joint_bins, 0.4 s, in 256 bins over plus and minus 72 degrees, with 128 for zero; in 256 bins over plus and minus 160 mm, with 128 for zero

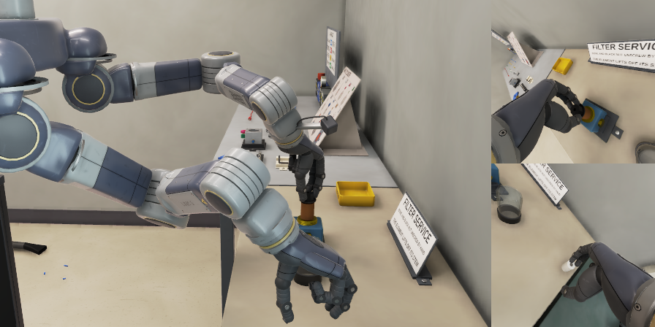R joints -35 58 75 105 -25 -98 -67, 503 -257 79, 0 0 -100, 97 26 0, 52, tips 15 13 124, 24 80 125, 6 80 125, -10 40 66, -21 39 60. L joints 16 93 -94 83 61 -104 116, 546 112 124, -1 -1 -100, -60 -80 1, 16, tips 15 -30 124, 24 -62 125, 6 -61 125, -10 -43 56, -22 -41 51. Torso joints 576. Base. Camera 401 -906 491, 2 96 -28, 100 -2 -1

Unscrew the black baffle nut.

128 128 128 128 128 128 128 139 128 128 128 128 128 128 128 128 128 128 128 128 128 128 128 114 138 112 104 157 123 159 52 126 141 132 129 120 130 128 123 129 128 128 128 128 128 128 127 128 128 128
